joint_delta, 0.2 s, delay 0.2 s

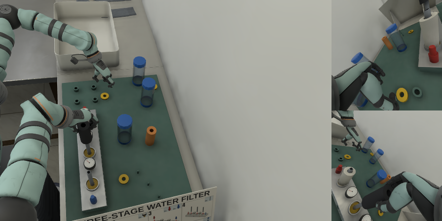R joints 152 49 -96 118 119 -76 107, 405 32 246, 0 1 -100, 96 29 0, 32, tips 12 16 104, 18 61 105, 3 60 106. L joints 102 102 -94 109 139 -52 -9, 492 329 98, -10 -12 -99, -77 64 0, 31, tips 13 -9 91, 13 -69 91, 5 -37 62. Torso joints 170. Base. Camera 459 -421 985, 25 52 -81, 96 -25 14

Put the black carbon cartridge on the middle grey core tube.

R488492492516469514522485t501515497i499490498m500495499 L500500500499500500500501t500500500i500500500m500500500 B500500500
